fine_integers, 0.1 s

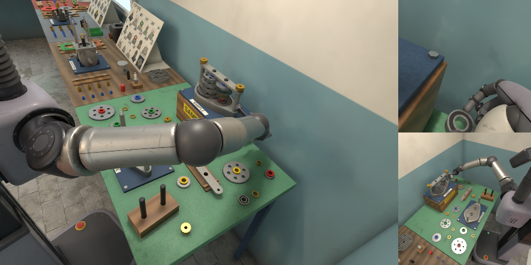R 628 -339 84, 18 42 -89, 90 -43 -2, 19, tips 14 17 91, 14 59 92, 5 38 53, -8 36 47. Base. Camera -6 -555 636, 60 44 -67, 66 -75 10
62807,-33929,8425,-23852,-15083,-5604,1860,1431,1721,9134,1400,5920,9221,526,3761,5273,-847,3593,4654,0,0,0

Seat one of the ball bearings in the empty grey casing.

59882,-33971,8517,-23845,-15086,-5605,368,1443,2423,8910,1530,5133,8894,525,3791,5346,-846,3601,4735,5,6,1
